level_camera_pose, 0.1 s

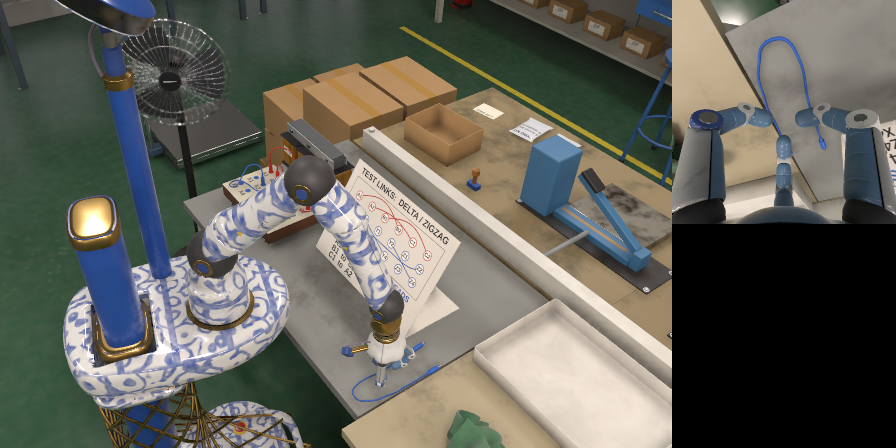R 129 1293 974, 5 100 8, 27 -10 96, 29, tips 0 -22 133, 19 11 133, -19 11 132. Base. Camera 1359, 1 65 76, 100 -1 0
R532823493505600508527490596029t500500500i500500500m500500500 B500500500

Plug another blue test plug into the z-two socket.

R538822496505600507566492574028
